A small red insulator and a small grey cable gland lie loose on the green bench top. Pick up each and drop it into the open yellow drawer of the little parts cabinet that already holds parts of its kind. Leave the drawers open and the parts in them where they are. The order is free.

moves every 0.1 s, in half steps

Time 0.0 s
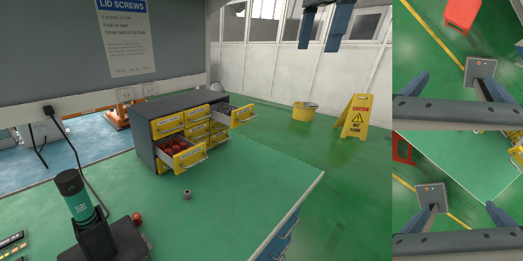C527 R564507355500600500509500600110e647437387 L530521155500600500509499600110e596412125

R503498500 L501498499
R501498499
R499500496497504503500
R493502493494508505500
R485506486488516508500
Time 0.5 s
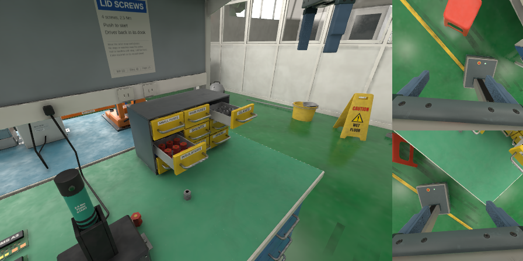C527 R563508355499600498511502599110e647438387 L530521155500600500509500600110e596412125

R477508480482522510500
R466512474475530514500
R458512468469538517500
R448512463462546517500
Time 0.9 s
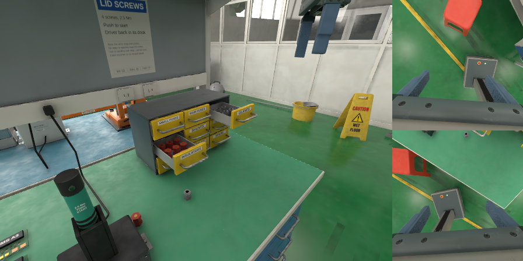C527 R557510351490599486527516595110e647443390 L530521155500600500509500600110e596412125

R442510458454554517500
R435506453445560516500 L504498499
R428502452437568513500
R421494453429574510500
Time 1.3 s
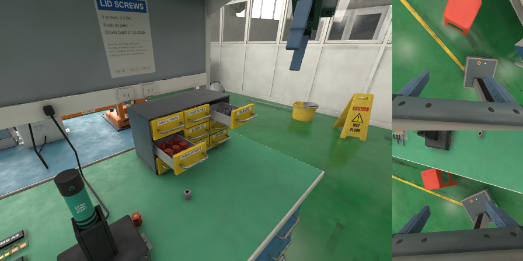C527 R547511344474590464553544573110e646453395 L530521155500600500509500600110e596412125

R416486457419578505500
R412478461409582500500
R408472469400584495500
R405466480390584490500
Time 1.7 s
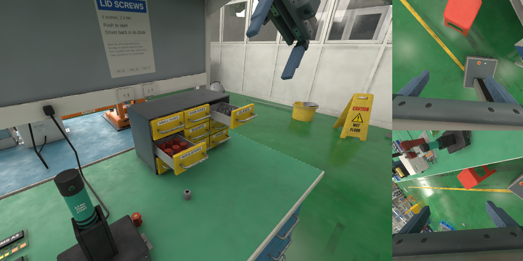C527 R532508338452566442573566515110e644469400 L530521155500600500509500600110e596412125

R406460493382584484500e490642519
R407456510372582479500e485644513
R411456526364578473500e488648505 Le497500503
R414462544356572470500
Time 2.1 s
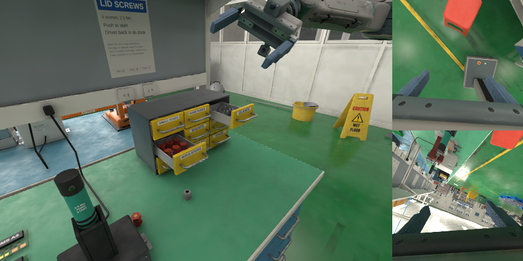C527 R517502339429529435570541442110e642491403 L530521155500600500509500600110e597413125

R420470560349566471500
R426484579343560470500
R433498594339554472500
R442516607337548473500
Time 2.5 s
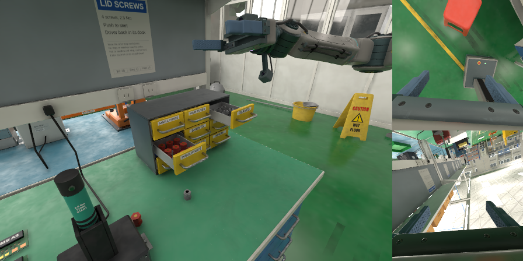C527 R505500352412492454546467418110e640514401 L530521155500600500509500600110e596412125

R452534612336544477500
R463556615334540481500
R473576615336538487500
R483594611339536493500
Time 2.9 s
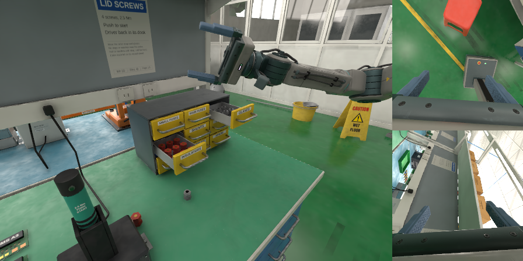C527 R498509370403476491526408470110e639536393 L530521155500600500509500600110e596412125

R492610603346534498500
R501624592353534502500
R508634578359534507500
R516640563368534510500
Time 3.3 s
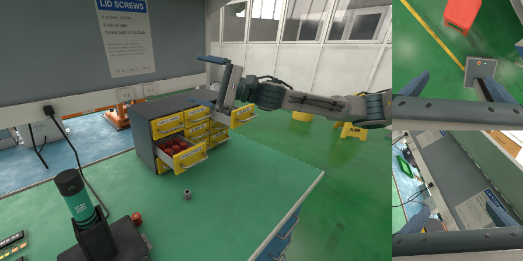C527 R497528384405482527528413542110e638554382 L530521155500600500509500600110e596412125

R520644549376536511500
R523640535387536511500
R528636523397534511500
R529626512409534511500
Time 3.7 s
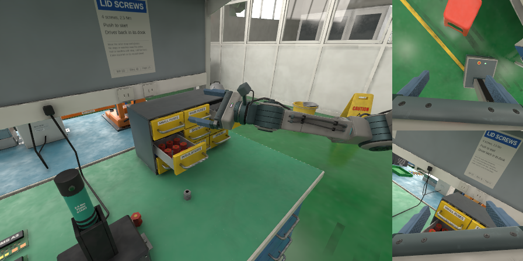C527 R501551390413501550544454577110e637567371 L530521155500600500509500600110e596412125

R528616505420532512500
R527602497431530510500
R524588494443526508500
R522572491453522507500
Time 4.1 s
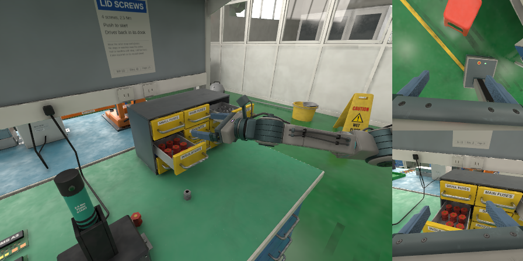C527 R505567390422517560558487580110e637574362 L530521155500600500509500600110e596412125

R519556491464518505500
R515538492474514504500
R510522496
R506508498493504501500
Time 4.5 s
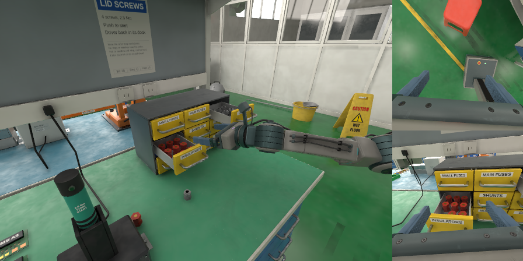C527 R506574389426524562564499577110e636577357 L530521155500600500509500600110e596412125

hold
hold
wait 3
R503494500
hold
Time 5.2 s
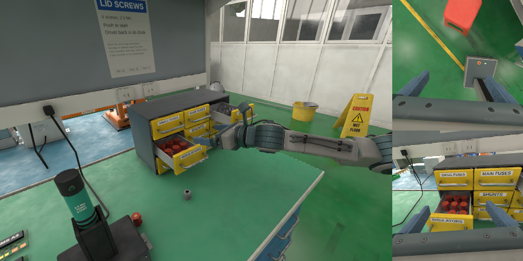C527 R507574389426524562564500577110e636577357 L530521155500600500509500600110e596412125

hold
hold
R498516486496500496460
R492538473491500490460
R485562452484500482460
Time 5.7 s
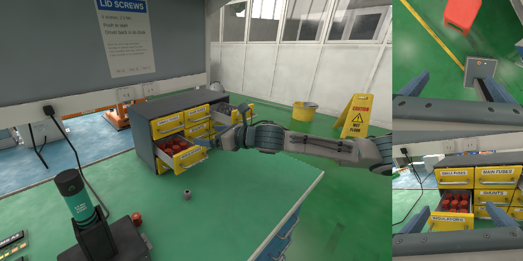C527 R506576388426527562564500577110e636579356 L530521155500600500509500600110e596412125

R478576436477500475500
R476584428475498469500
R476588428472498466469
R480592432472498466500
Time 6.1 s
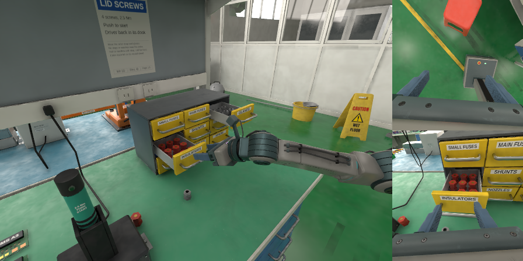C527 R502588378431544558564500577062e628584344 L530521155500600500509500600110e596412125

R483598438471500467500
R486606445471500467500
R489608451474500470500
R492600464481500479500
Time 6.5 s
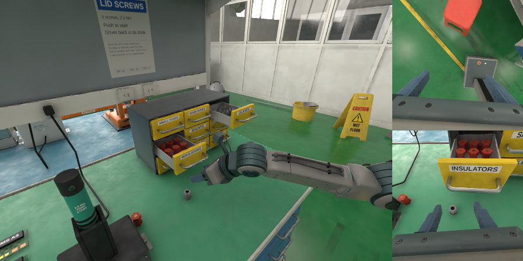C527 R500605369441564549564500577062e621587335 L530521155500600500509500600110e596412125

R495582473489500488500
R497554484
hold
hold
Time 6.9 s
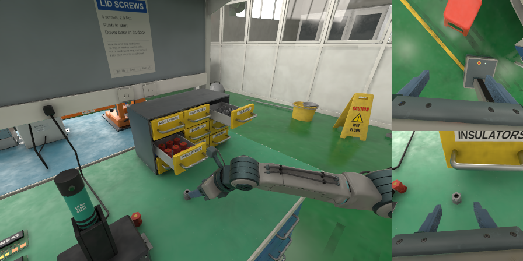C527 R499616365445569546564500577062e619588331 L530521155500600500509499600110e596412125

hold
R503498500
hold
R495506507500500500492
R479524519500502500500
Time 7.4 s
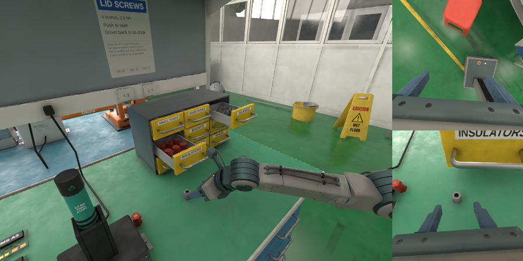C527 R498616365445569546564500577062e619588331 L530521155500600501509499600110e596412125

R464542532500506500500
R449560542
R448564544500506500500
R452558540
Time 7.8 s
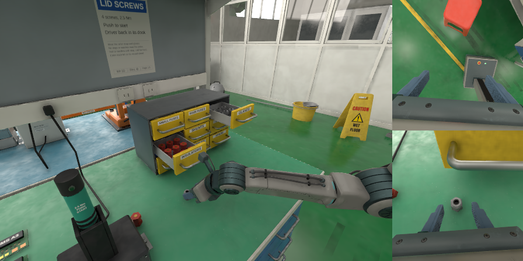C527 R492624371446569548566500575054e611586331 L530521155500600501509499600110e596412125

R466540528500502500500
R482520516
hold
hold
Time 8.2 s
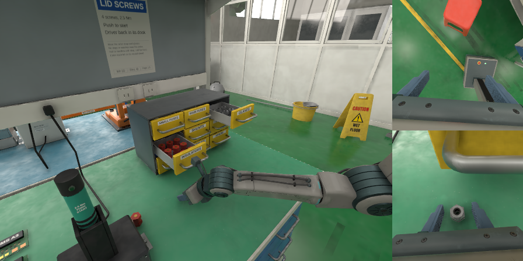C527 R487630374447570548567500574054e605584331 L530521155500600500509500600110e597412124

R501498501500500500460
R501498501500500500460
R501498501500500500460
hold
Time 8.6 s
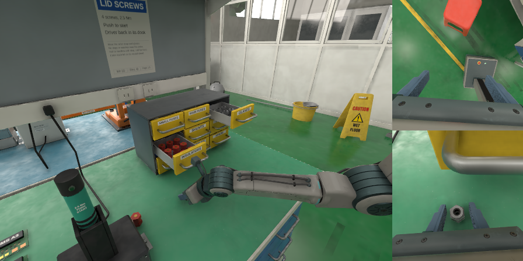C527 R487630375447570548567500574033e605584331 L530521155500600501509499600110e596412124

R503498500500500500467
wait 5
R500498500
hold
hold
R501500501
hold
hold
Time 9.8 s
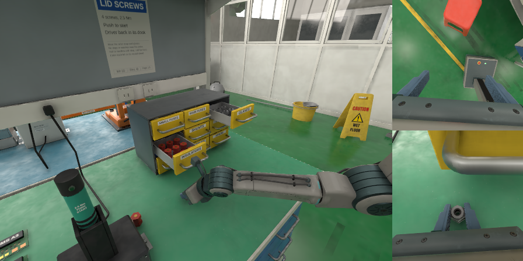C527 R487630375447569548567500574025e605584331 L530521155500600501509499600110e596412125

R518482490
R535464480
R557432474
R569408479500502500500
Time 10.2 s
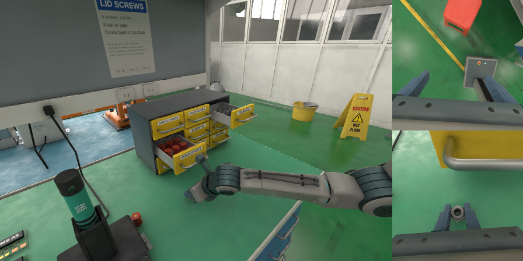C527 R492624372447570548567500574025e610586331 L530521155500600500509500600110e596412125

R577390493500506500500
R579382511500508500500
R575378530500512500500
R571378544500512500500
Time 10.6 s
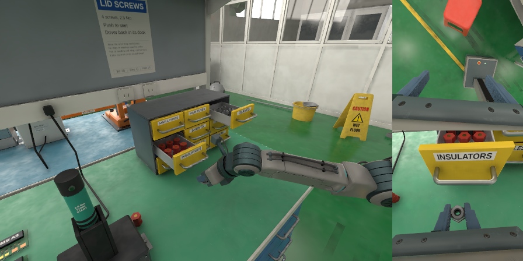C527 R504606373449570550570500571025e620586338 L530521155500600501509499600110e596412124

R564380558500514500500
R564382566500516500500
R561386575500518500500
R559388582500518500500
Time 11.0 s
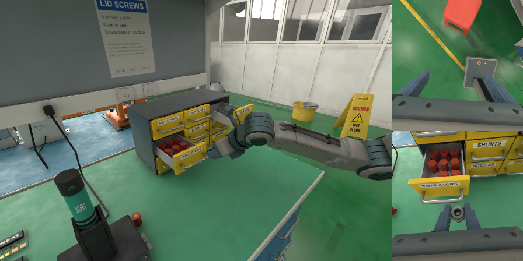C527 R514588384453570554576500565025e625579353 L530521155500600500509499600110e596412125

R555394590500518500500
R554400597500518500500
R550406605500518500500
R550414611500518500500
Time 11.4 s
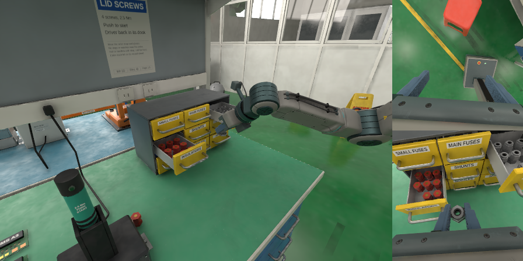C527 R522573399459570559582500557025e630564373 L530521155500600500509499600110e596412125

R547420616500516500500
R543428622500516500500
R539438629500514500500
R536448631500514500500
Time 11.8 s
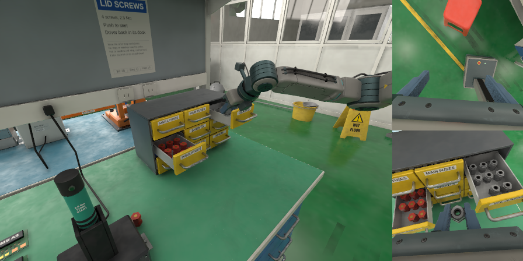C527 R528563418464570562586500550025e636542390 L530521155500600500509500600110e596412125

R532462632
R527472631
R521484617501504501500
R517492597
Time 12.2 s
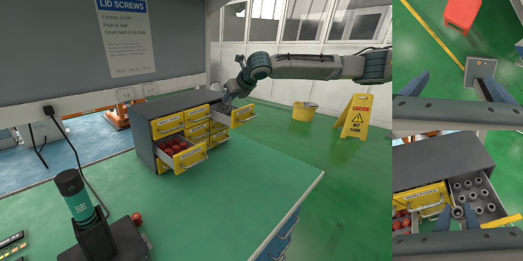C527 R532559439466570563588500547025e641523398 L530521155500600500509500600110e596412125

R512496562
R507496532
hold
hold
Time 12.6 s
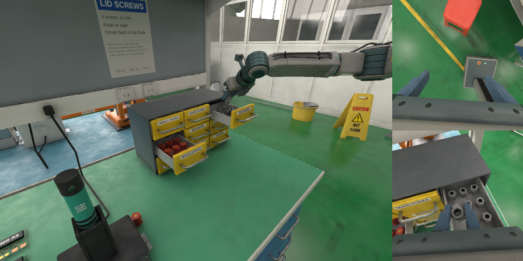C527 R533559445466569564588500547025e641520399 L530521155500600500509500600110e596412125

R503496497
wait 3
R504496496
hold
hold
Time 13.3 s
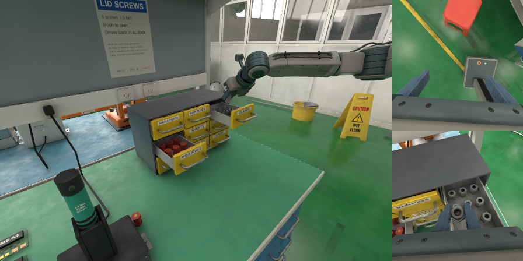C527 R533559444466569564588500547025e642520399 L530521155500600500509500600110e596412125

hold
R503494497
hold
hold
R504514496
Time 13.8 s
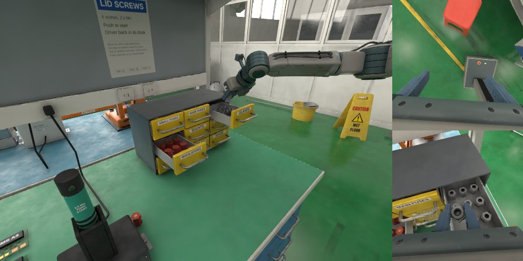C527 R533559444466569563588500547025e642520399 L530521155500600500509500600110e596412125

R506534495
R507556493
R509564492
R507560493
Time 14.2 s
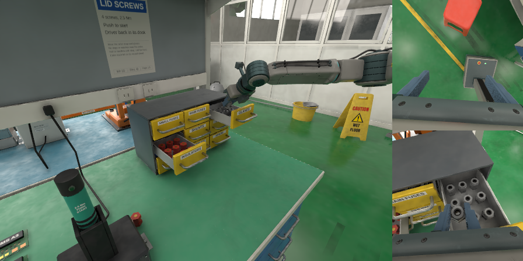C527 R534568444466569563588500547025e642525398 L530521155500600500509500600110e596412125

R507550493
R505530493
R504514496
hold
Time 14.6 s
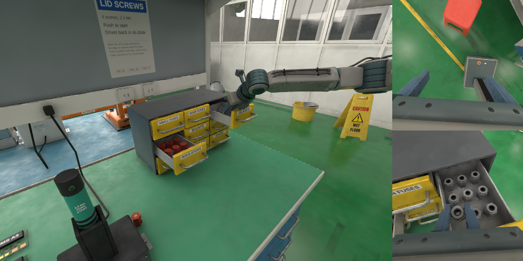C527 R534573443466569564588500547025e642530396 L530521155500600500509500600110e596412125

R503498497
hold
hold
R503496497500500500517
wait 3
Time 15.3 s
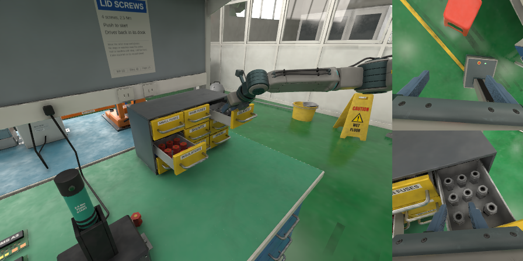C527 R534573443466569563588500547042e642530396 L530521155500600500509500600110e596412125

R501496499
hold
hold
hold
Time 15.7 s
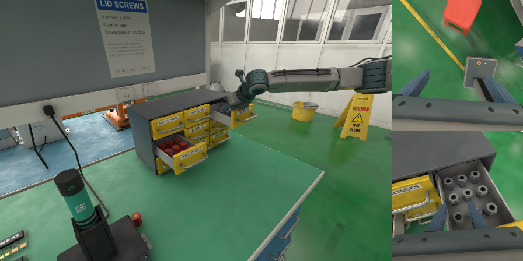C527 R534573443466569563588500547042e642530396 L530521155500600500509500600110e596412125

hold
R487480482
R470466463500500500520
R443454436
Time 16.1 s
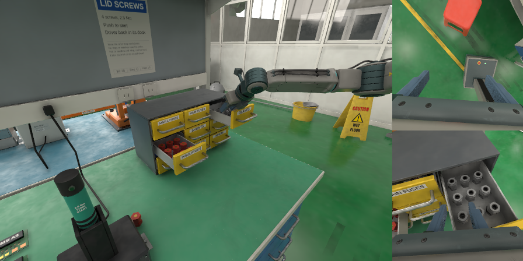C527 R531571440466570563588500547042e641532395 L530521155500600500509500600110e596412125

R423454416
R410458401
R403462393501498499500
R407468398500486494500
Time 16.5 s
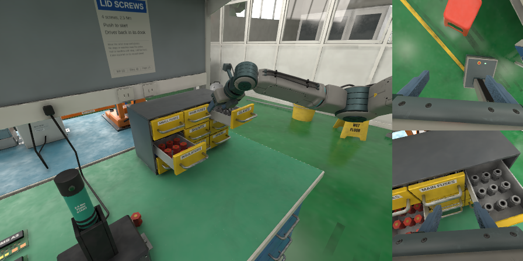C527 R517565426466570563588500547062e626549385 L530521155500600500509500600110e596412125

R414474405499472490500
R425478415498460486500
R432484424498454486500
R441486430497452484500
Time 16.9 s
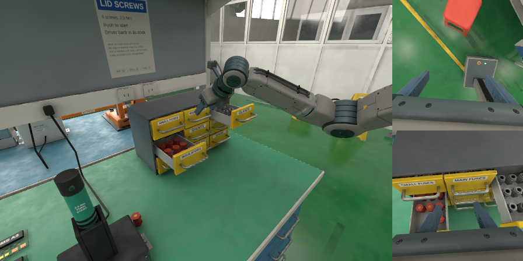C527 R505562412460573555577494564062e611557375 L530521155500600500509500600110e597412124

R445490434497452484500
R447490437498452483500
R449492439498450483500
R451490442497450484500
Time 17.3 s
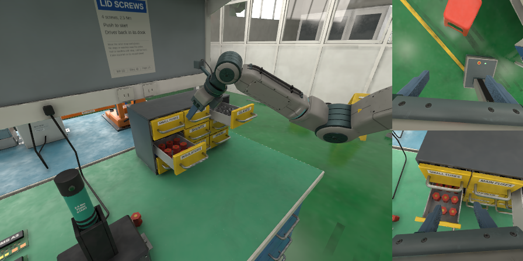C527 R496561403454578542556489582062e603558371 L530521155500600500509500600110e596412125

R455492443497450484500
R457492445497452484500
R457492445497452484500
R458492446498452483500
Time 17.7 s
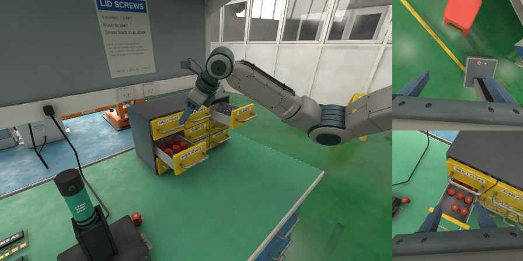C527 R489560394452583528532487594062e595558367 L530521155500600500509500600110e597412125

R457492445497452481500
R459494445497450481500
R459494445495450483500
R459494445497450484500
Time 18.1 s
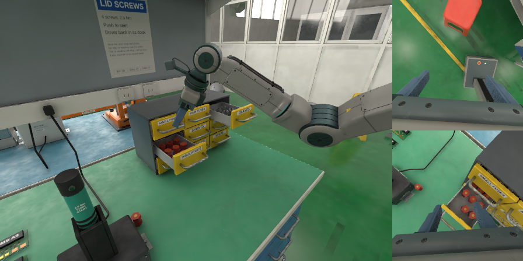C527 R482560386455588514504486599062e586556362 L530521155500600500509500600110e597412125

R461492447497452484500
R461492444497452484500
R461492444498452483500
R460492442498452483500
